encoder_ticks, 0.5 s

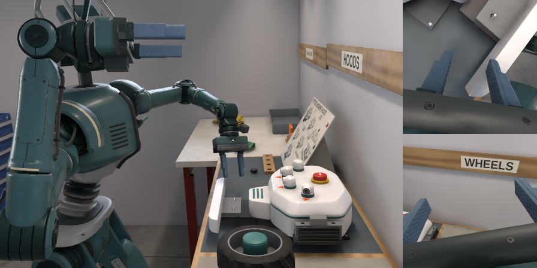R joints 42 68 34 122 -98 84 2, 374 -398 545, 97 22 -7, 23 -94 25, 110. L joints 92 61 -100 117 -83 59 -10, 417 168 111, 9 -42 -91, -90 -43 11, 46. Torso joints 425. Base. Camera 500 -1030 550, -14 96 -24, 99 13 -7
2524,2816,2432,3438,932,3008,2070,110,3089,2742,913,3380,1108,2720,1930,46,425,0,0,2048

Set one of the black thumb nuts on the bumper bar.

2525,2818,2430,3438,932,3007,2070,110,3123,2665,869,3195,1099,2824,2024,45,425,0,0,2048
